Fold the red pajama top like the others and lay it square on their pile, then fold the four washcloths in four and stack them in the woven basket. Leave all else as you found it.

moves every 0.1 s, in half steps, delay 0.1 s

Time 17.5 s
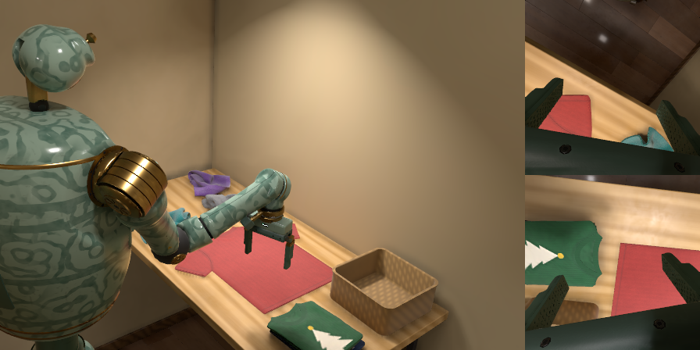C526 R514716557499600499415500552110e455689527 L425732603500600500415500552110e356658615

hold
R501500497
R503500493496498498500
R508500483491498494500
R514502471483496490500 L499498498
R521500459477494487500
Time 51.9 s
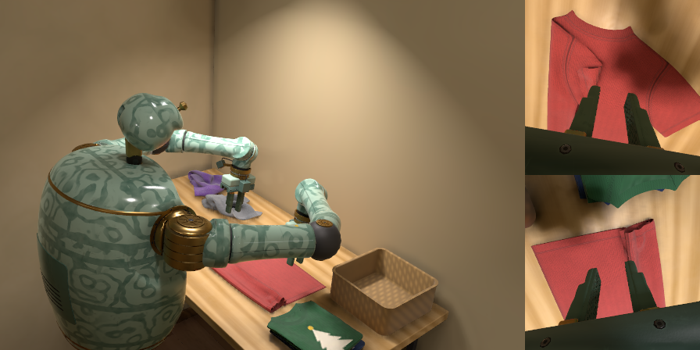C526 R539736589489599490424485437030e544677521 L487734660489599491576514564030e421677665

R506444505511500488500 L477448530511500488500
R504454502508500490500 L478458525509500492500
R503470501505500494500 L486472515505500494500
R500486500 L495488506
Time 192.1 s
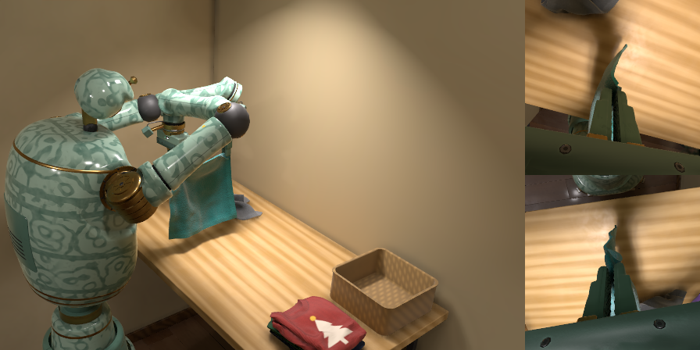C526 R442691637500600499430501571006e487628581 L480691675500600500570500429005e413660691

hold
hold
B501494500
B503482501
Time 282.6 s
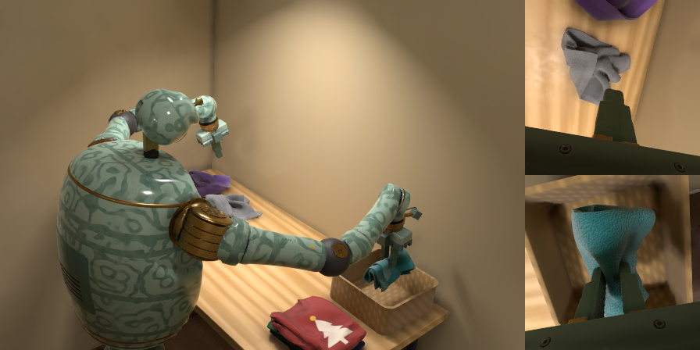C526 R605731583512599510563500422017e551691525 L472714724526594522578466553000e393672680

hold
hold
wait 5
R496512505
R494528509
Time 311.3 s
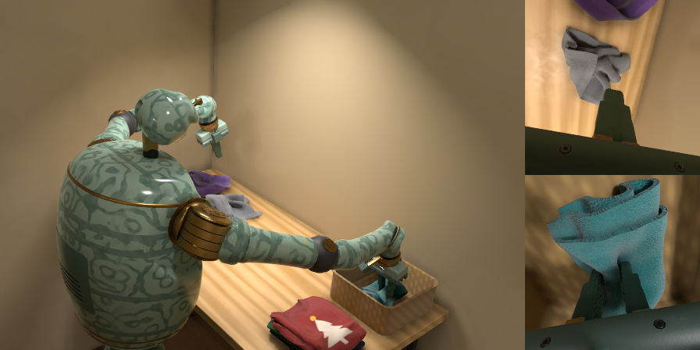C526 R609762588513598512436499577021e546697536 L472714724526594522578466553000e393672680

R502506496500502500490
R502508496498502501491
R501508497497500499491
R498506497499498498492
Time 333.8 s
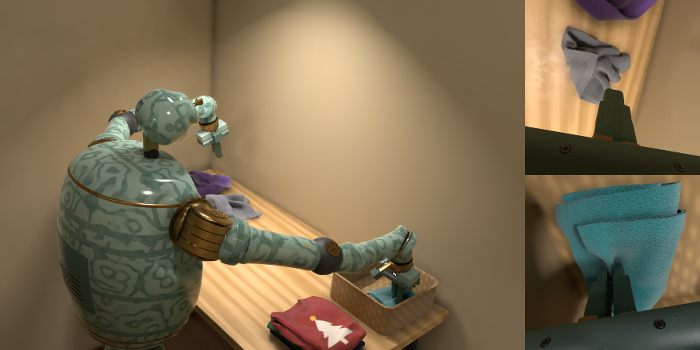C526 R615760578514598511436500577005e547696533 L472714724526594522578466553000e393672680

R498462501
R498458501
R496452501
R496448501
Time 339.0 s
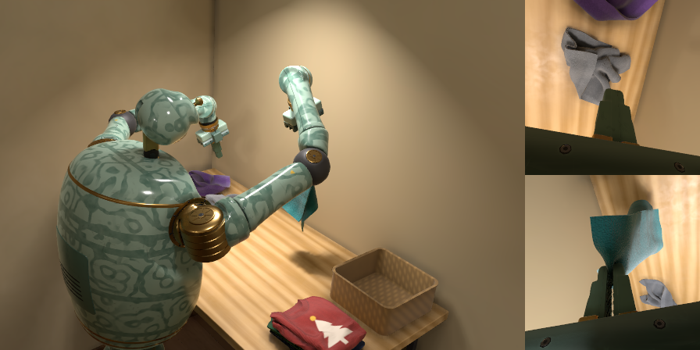C526 R544659629529593524423538448004e537646554 L472714724526594522578466553000e393672680

hold
hold
hold
hold
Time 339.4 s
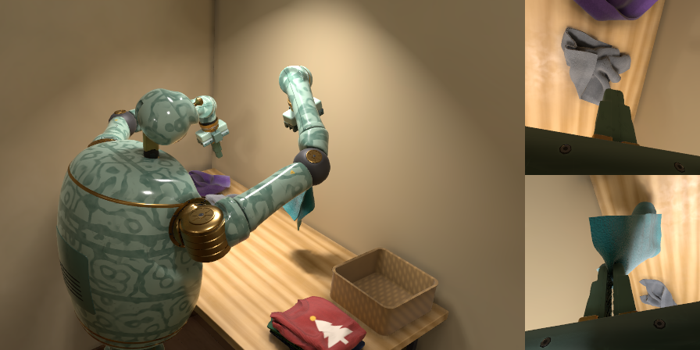C526 R544659629529593524423538448004e537646554 L472714724526594522578466553000e393672680

hold
hold
hold
hold
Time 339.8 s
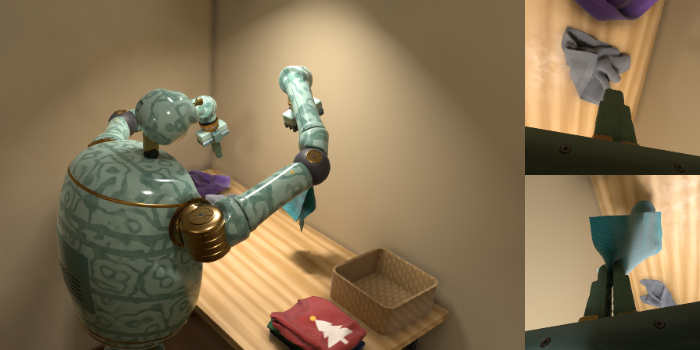C526 R544659629529593524423538448004e537646554 L472714724526594522578466553000e393672680

hold
hold
hold
hold
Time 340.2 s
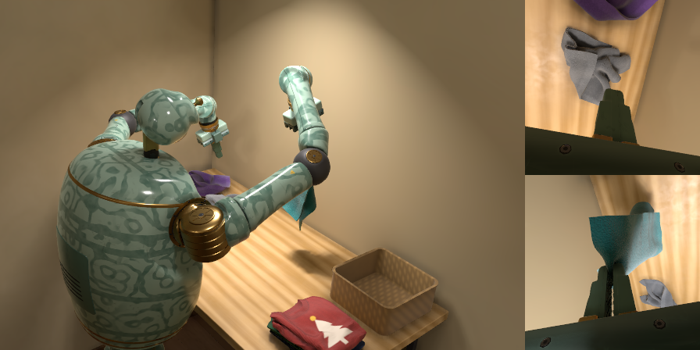C526 R544659629529592524423538448004e537646554 L472714724526594522578466553000e393672680

hold
hold
hold
hold
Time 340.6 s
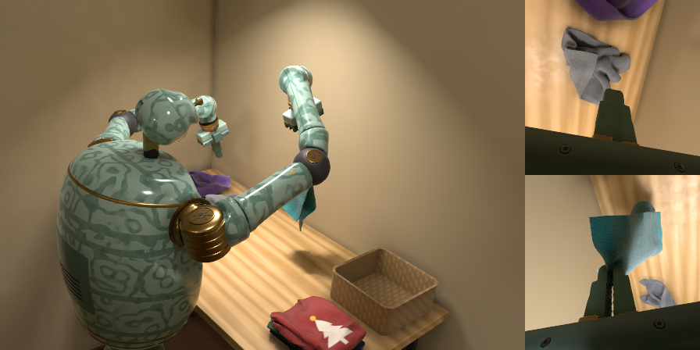C526 R544659629529593524423538448004e537646554 L472714724526594522578466553000e393672680

hold
hold
hold
hold
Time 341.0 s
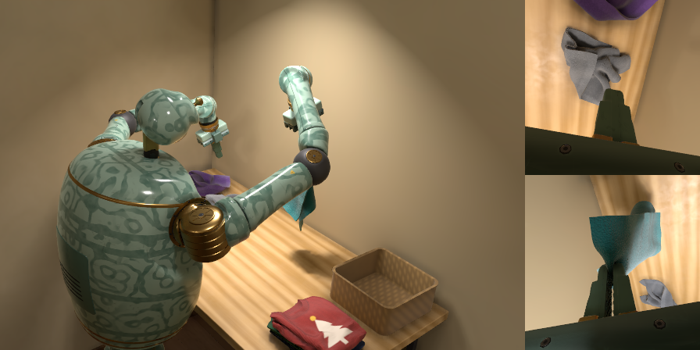C526 R544659629529593524423538448004e537646554 L472714724526594522578466553000e393672680

hold
hold
hold
hold
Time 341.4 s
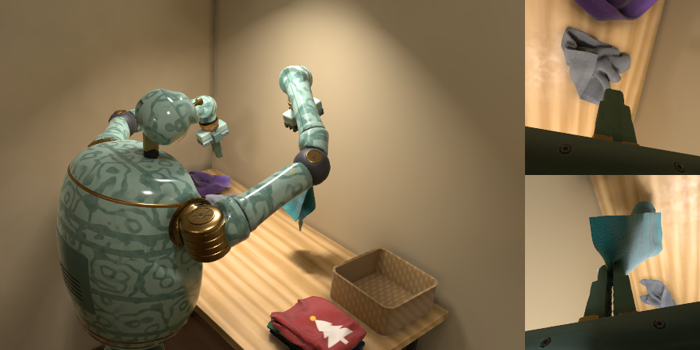C526 R544659629529593524423538448004e537646554 L472714724526594522578466553000e393672680

hold
hold
hold
hold
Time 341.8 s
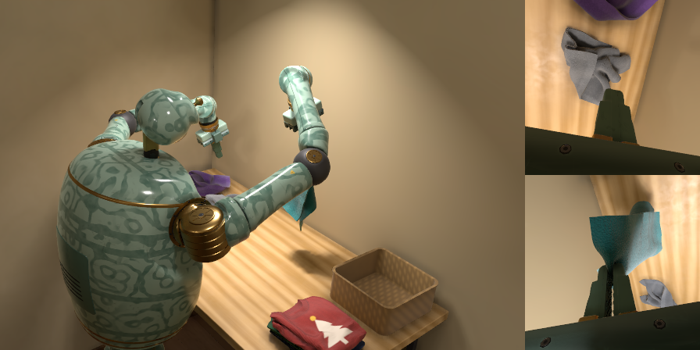C526 R544659629529593524423538448004e537646554 L472714724526594522578466553000e393672680

hold
hold
hold
hold
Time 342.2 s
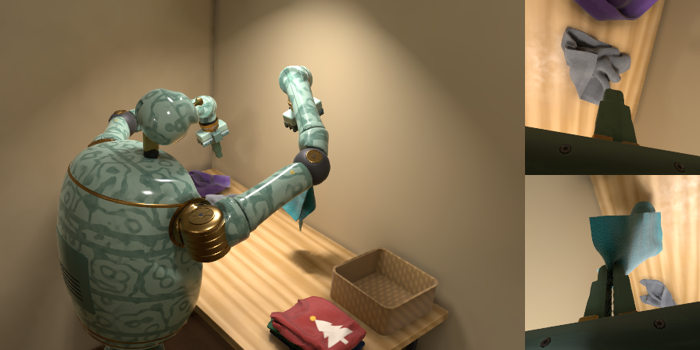C526 R544659629529592524423538448004e537646554 L472714724526594522578466553000e393672680

hold
hold
hold
hold
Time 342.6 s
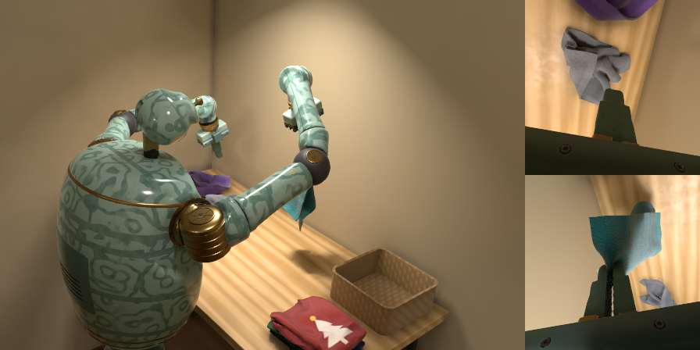C526 R544659629529593524423538448004e537646554 L472714724526594522578466553000e393672680

hold
hold
R500510500498498501500 L502498492500500500536
R502522503497498502500 L504498485498500501500
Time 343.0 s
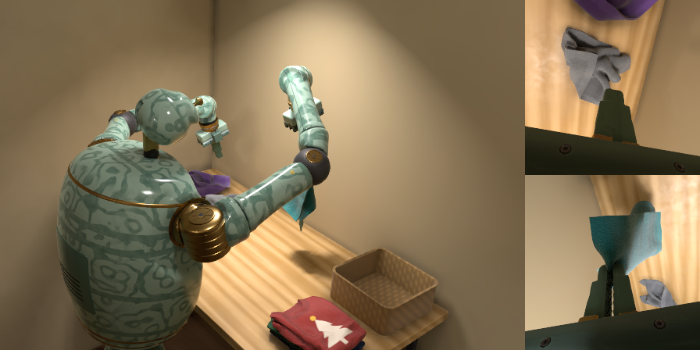C526 R544659629529593524423538448004e537646554 L472714723526594522578466553000e393672680

R505530504497498502500 L506498481498498501500
R505534504497496502500 L509496477498498501500
R504540502497494502500 L509496474497498502500
R503546501495494503500 L511498470497498502500
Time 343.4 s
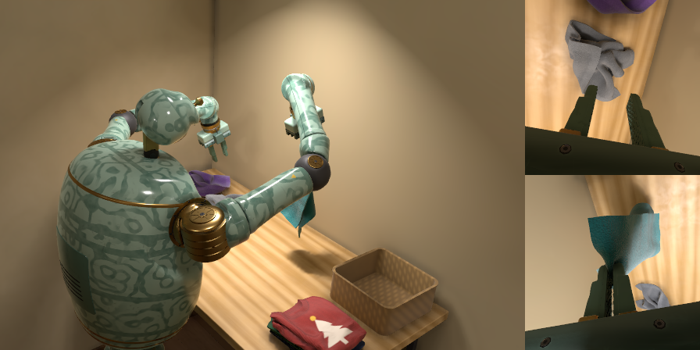C526 R546666630527594522424535445004e538650555 L474714719525595521577468554036e393672680

R500552500495494503500 L514498467498498504500
R500556500495496503500e506542505 L514498464496498505500
R499560498493494505500 L515498461495498503500
R498564497493494505500 L517496457495496503500
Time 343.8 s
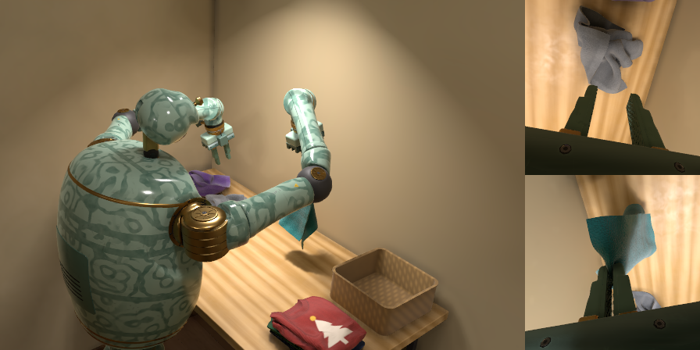C526 R546679631523595519425530441004e540658555 L477713712522596519577471556036e396671680

R493568493493496505500 L517498454496496505500
R489568488495498506500 L517498454495498503500
R483566482496500505500 L514498454493498505500
R477566477496500505500 L516498453493498505500
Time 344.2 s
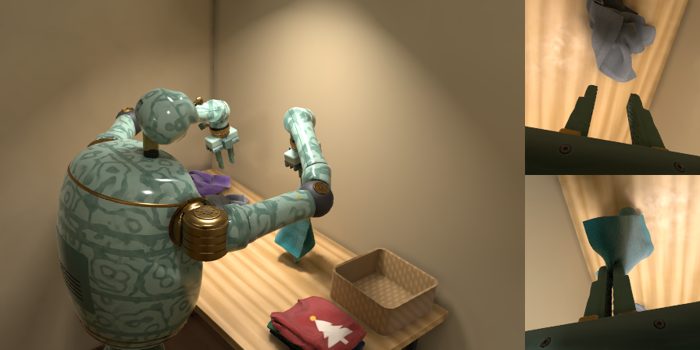C526 R545694629519597516425525438004e542668554 L480713702519597516577476559036e399670680

R470566470496500505500e513546479 L517498454495496503500
R467564467495500506500e511546478 L517500454496496505500
R466562465495498506500e509542477 L517500454496498505500
R466560465495498506500 L517498454495498503500
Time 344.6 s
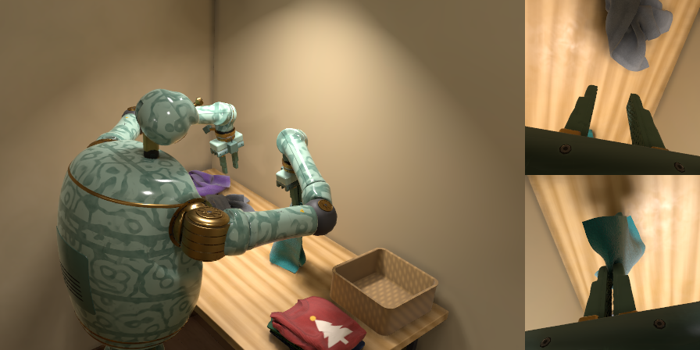C526 R538709623516598513425520437004e544678549 L484713692515598513576481562036e404668680

R465560466496500505500 L516498453495498503500
R466560468496500505500 L516500453495500503500
R467556467495500506500 L517500454496500505500
R464554464495500506500 L517502454496500505500
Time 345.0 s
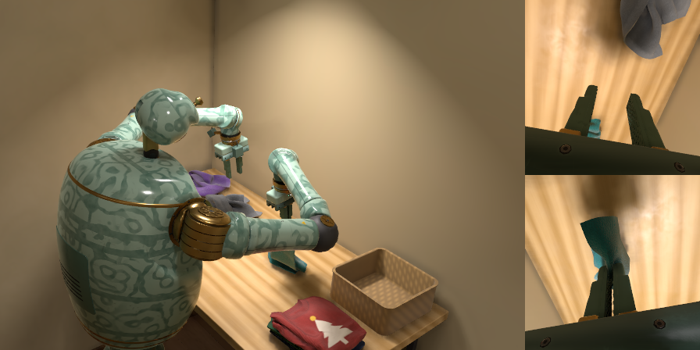C526 R531723616513599510424516437004e546686543 L488713681512599509576485563036e409667680

R464554462495500503500e500540478 L517502454495500503500
R463554460496500505500e497542478 L517502454497500502500
R461552461495500506500e496536476 L516504453498500504500
R460550459496500505500 L516504453496500505500
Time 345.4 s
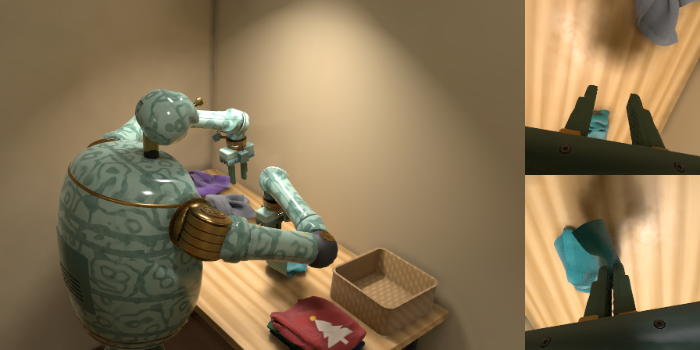C526 R523735608509599507424511436004e546695538 L492714671508599507576489564036e415666679

R459548458496500505500 L517504454495500503500
R459548458496500505500 L516504455495500503500
R459546458496500505500 L516504455
R461542457495500506500 L516506455498500504500
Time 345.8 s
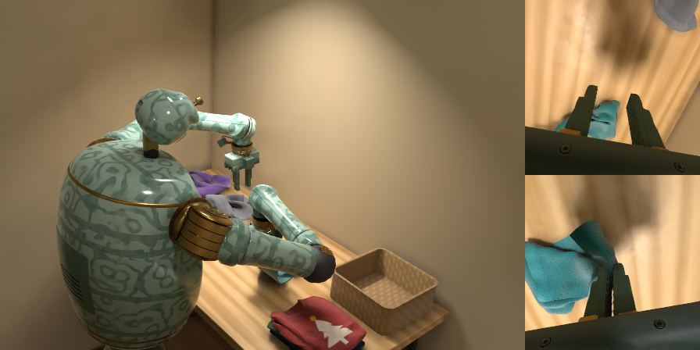C526 R514746599506600505423507436004e544702533 L496715661505600504577493564036e422665677

R463536460e491530480 L515506458496500505500
R465532463495500503500e489530481 L514504464
R466528465496500505500e490524482 L512504468497502502500
R469524468498500504500 L509504470497502502500
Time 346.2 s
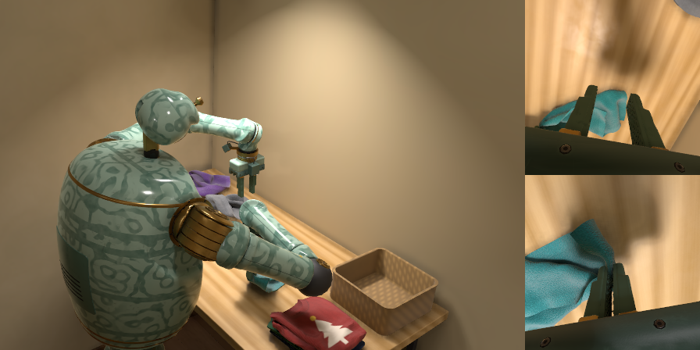C526 R506755590503600501423503436004e542709528 L499717653502600502577497564036e429664675

R474522472497500502500 L508504473497500502500
R479518476497500502500 L508504476
R481514479498500504500 L506504481498500501500
R483512482 L504502485
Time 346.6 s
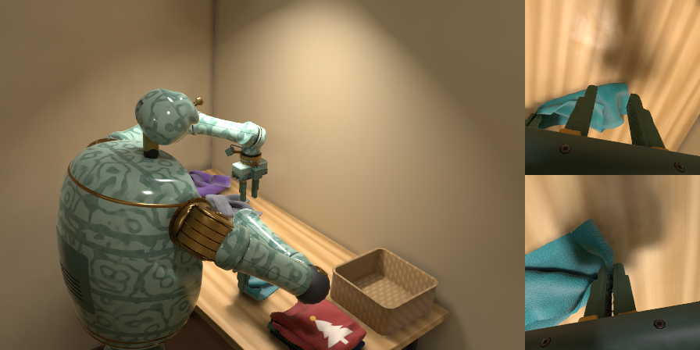C526 R501760584501600500423500436004e541712525 L501718647501600500577499564036e433664673

R490506490 L502500492
hold
hold
hold
hold
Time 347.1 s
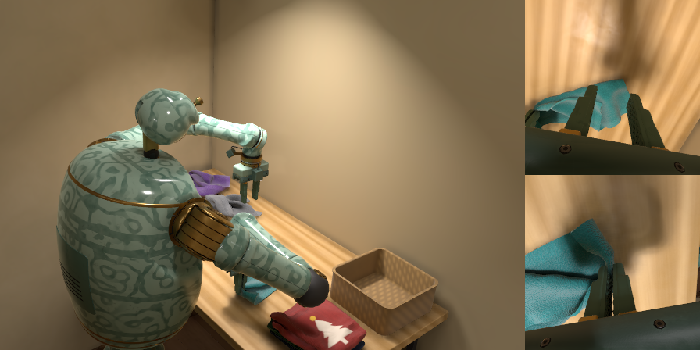C526 R499761583500600500423500436004e541714523 L501718645500600500577500564036e434664672

R500498500500500500532 L505502497500502500500
L509506496500506500500
L514508495500510500500
L517510496500512500500
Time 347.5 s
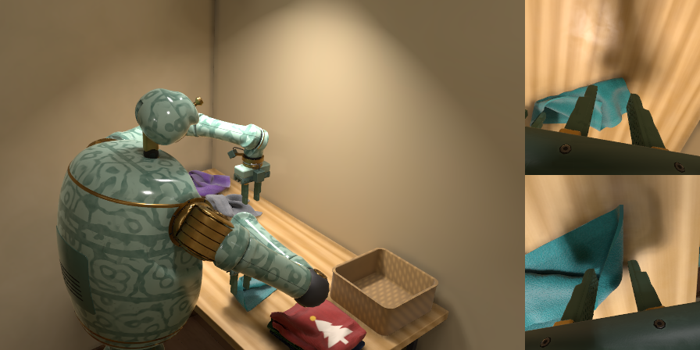C526 R499761583500600500423500436036e541713524 L503719645500600500579500561036e435665672

L518514495500514500500
R499498498 L522516493500516500500
R498488497 L526520492500518500500
R497474495 L528524491500520500500
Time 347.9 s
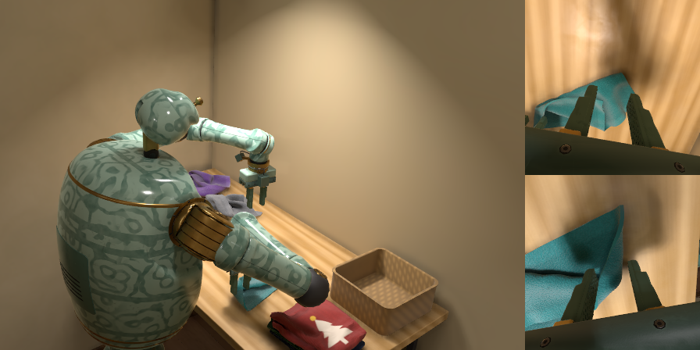C526 R499760583500600500423500436036e541713524 L508723644500600500586500552036e439668670

R495464493 L527524489500522500500
R494456492 L527526489500522500500
R497450492503500501500e516470506 L527526489502520499500
R503444493507500503500e517472493 L525526490502520499500
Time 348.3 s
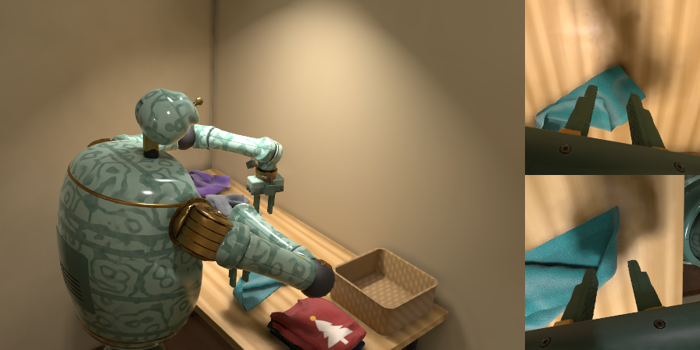C526 R498752581500600500423500436036e544708526 L514729642499600500593501537036e445673666

R512436492516504509500 L524528489500520500500
R520432491522506511500 L525530488500520500500
R534432489526506514500 L524530486499520498500
R541436489526506514500 L523532487501520497500
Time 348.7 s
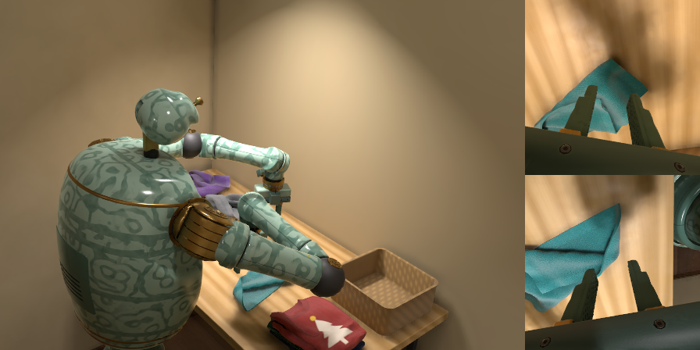C526 R502737580494599514421504439036e548702519 L520735639499600500598501522036e451678661

R543440488526506514500e503494408 L524534489502522499500
R544444490527506515500 L524536489500522500500
R540454495526506516500 L523538487500520500500
R536460502526506516500 L523538487502520499500
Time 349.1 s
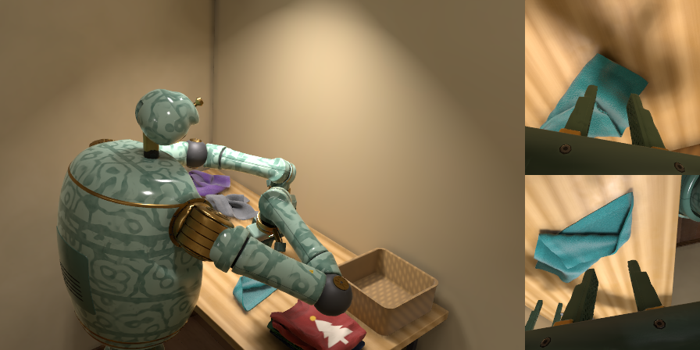C526 R511724577484592534418507444036e549699498 L525743637499600500600501505036e455684656

R533464506526506516500 L520536486501518497500
R533466506524506517500 L518534488499516498500
R533466506524506517500 L515528490500516500500
R534468508524508517500 L513526491500514500500
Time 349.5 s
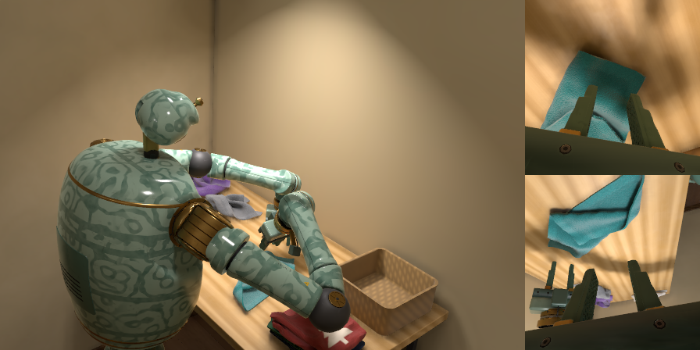C526 R519716578474582552415506448036e546699484 L530751634499600500600501491036e459690649

R534470511524508517500 L510520493502510499500
R533472514524506517500 L505516494502506499500
R532478515523506516500e480520482 L503508498500504500500
R530482516522506514500
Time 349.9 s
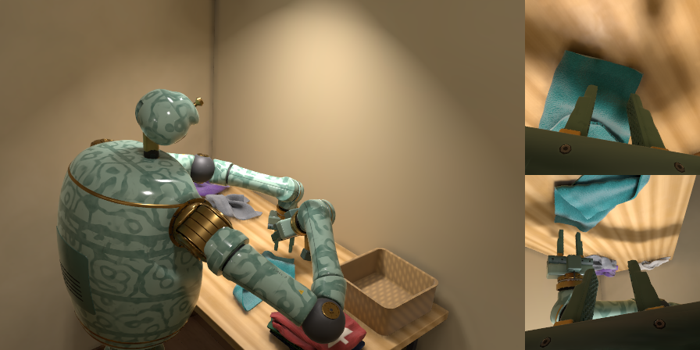C526 R527710580467567567412503453036e542699476 L532756632499600500599501484036e461692645

R525486515519506514500
R521490513515506511500
R517494510513504508500
R513496508509502506500
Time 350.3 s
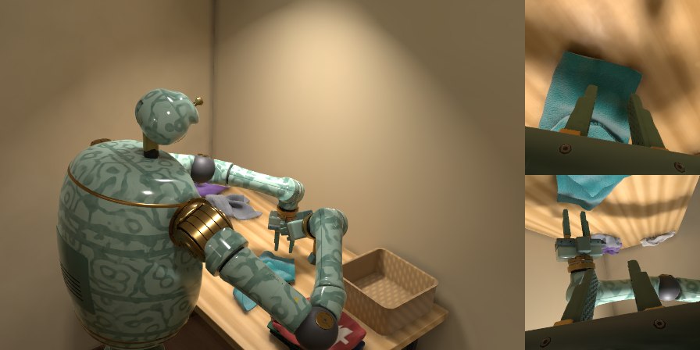C526 R532707583464554577410501457036e539703474 L532756632499600500599501484036e461692645

R505498504505502504500
hold
hold
R500498500
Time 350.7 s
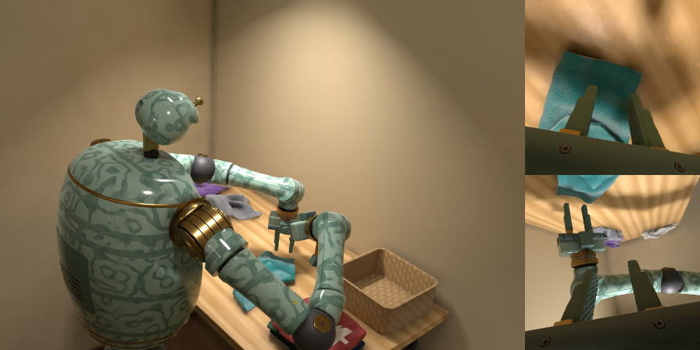C526 R533707583464550579409500458036e537705474 L532756632499600500599501484036e461692645

L499500498500500500497
L500508500500502500500
L504516502499504498500
L505520504499506498500
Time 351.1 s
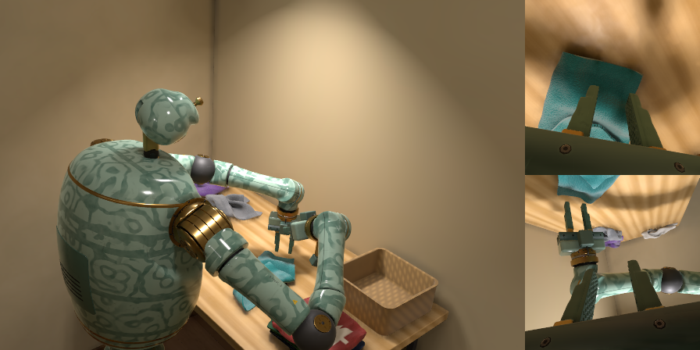C526 R534707584464550579409500458036e538705474 L532757633499600500599501483033e461693644

L505524504502506499500
L505528504502506499500
L503528505502508499500
L504524502499506498500
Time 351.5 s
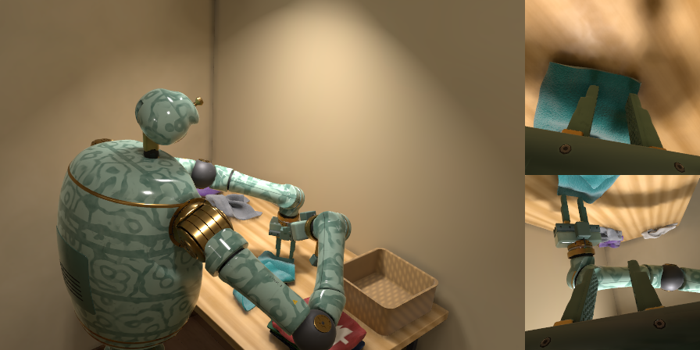C526 R534707584464550579409500458036e538705474 L533763634500600500598500478033e462695642

L502516503500504500500
L501508502
hold
hold
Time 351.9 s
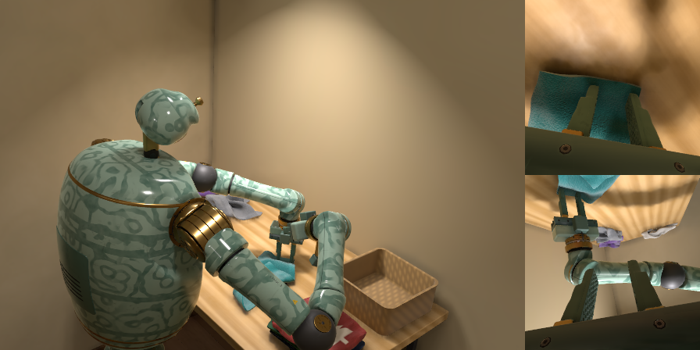C526 R534707584464550579409500458036e538705474 L534766634500600500597500475033e463697639

hold
L500500500
L500502500
L499504498
L498506501
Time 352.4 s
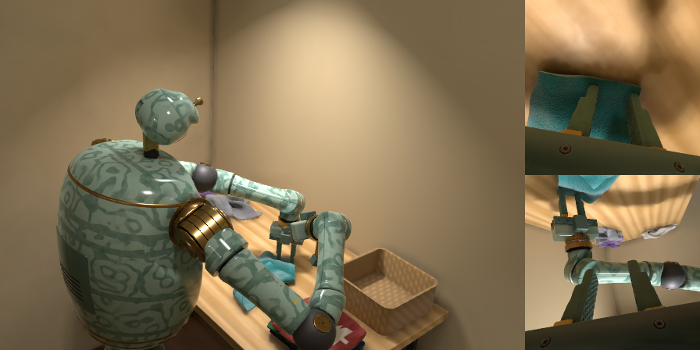C526 R534707584464550579409500458036e538705474 L534767634500600500597500475033e463697639

L498506501
L498506501
L498506501
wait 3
L498506501500500500490
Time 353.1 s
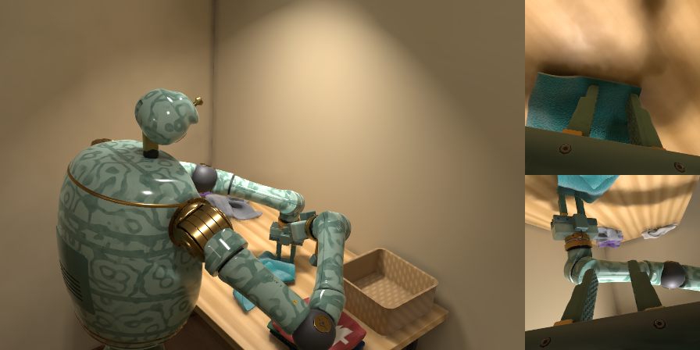C526 R534707583464550579409500458036e538705474 L534767634500600500597500475033e463698638

L498506501500500500490
L498506501500500500490
L498506501500500500490
L497506499500500500493
